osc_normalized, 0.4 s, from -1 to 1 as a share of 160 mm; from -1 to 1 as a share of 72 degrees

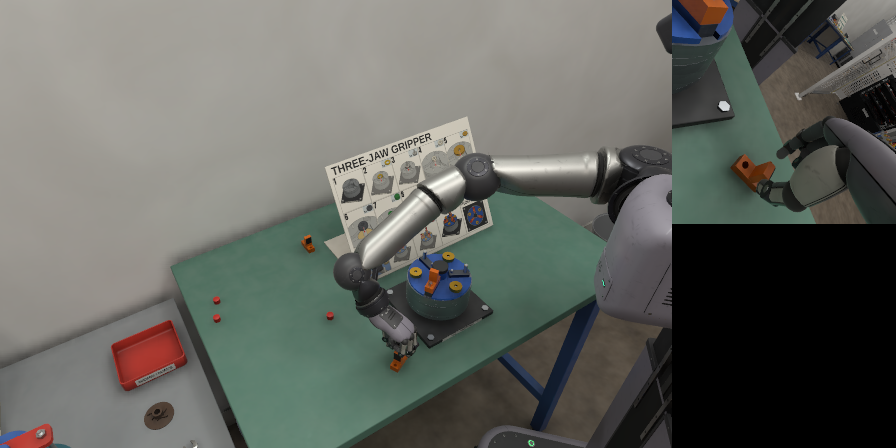R 451 76 905, 0 0 -100, -95 32 0, 18, tips 13 18 104, 12 60 105, 6 37 62, -8 34 55. Base. Camera 373 659 1721, 24 -73 -64, -96 -27 -5

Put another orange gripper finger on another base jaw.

[0.004, 0.000, -0.068, 0.000, 0.000, 0.000, 0.56, 0.000, 0.000, 0.000, 0.000, 0.000, 0.000, 0.000, 0.000, 0.000, 0.000, 0.000, 0.000, 0.000, 0.000, 0.000]
